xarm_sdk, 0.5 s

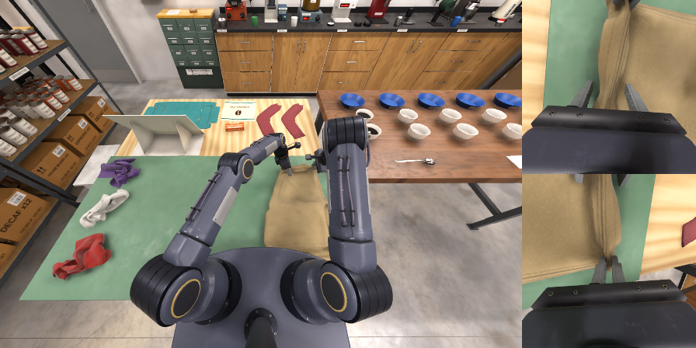R 614 -287 847, 35 10 -93, 93 9 36, 10. L 614 -154 822, -5 -38 -92, -99 -7 8, 60. Base. Head 0 55. Camera 47 -1 1592, 57 0 -82, 0 -100 0
right.set_servo_cartesian([613.6, -286.9, 847.1, 158.6, -3.7, 97.0])
right.set_gripper_position(75)
left.set_servo_cartesian([613.9, -153.8, 822.4, 175.1, -21.8, -84.1])
left.set_gripper_position(460)
base.move(0.0, 0.0, 0.0)
head.move(0.0, 55.0)

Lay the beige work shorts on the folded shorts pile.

right.set_servo_cartesian([613.5, -286.8, 847.3, 158.6, -3.5, 97.1])
right.set_gripper_position(40)
left.set_servo_cartesian([614.1, -154.8, 817.8, 174.9, -21.8, -84.0])
